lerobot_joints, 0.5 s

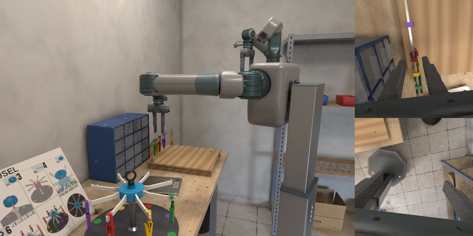R joints 134 68 -85 127 -46 114 -110, 338 -354 548, 0 0 -100, 0 -100 0, 128. L joints 91 32 -98 90 90 -82 -11, 658 176 207, 0 0 -100, -93 -36 0, 36. Torso joints 898. Base. Camera -336 1221 571, 62 -76 -19, -78 -63 0
{"right_j1.pos": 134.0, "right_j2.pos": 67.8, "right_j3.pos": -84.6, "right_j4.pos": 126.5, "right_j5.pos": -46.0, "right_j6.pos": 114.2, "right_j7.pos": -110.4, "right_grip.pos": 100, "left_j1.pos": 90.5, "left_j2.pos": 32.4, "left_j3.pos": -97.9, "left_j4.pos": 90.4, "left_j5.pos": 90.3, "left_j6.pos": -82.4, "left_j7.pos": -10.9, "left_grip.pos": 28, "t1.pos": 897.6, "forward.pos": 0.0, "left.pos": 0.0, "turn_left.pos": 0.0}

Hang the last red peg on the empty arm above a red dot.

{"right_j1.pos": 134.2, "right_j2.pos": 67.6, "right_j3.pos": -84.5, "right_j4.pos": 126.2, "right_j5.pos": -45.8, "right_j6.pos": 114.4, "right_j7.pos": -110.4, "right_grip.pos": 100, "left_j1.pos": 89.3, "left_j2.pos": 32.1, "left_j3.pos": -100.0, "left_j4.pos": 89.8, "left_j5.pos": 89.3, "left_j6.pos": -79.5, "left_j7.pos": -10.9, "left_grip.pos": 28, "t1.pos": 895.1, "forward.pos": -0.1, "left.pos": 0.1, "turn_left.pos": 0.0}
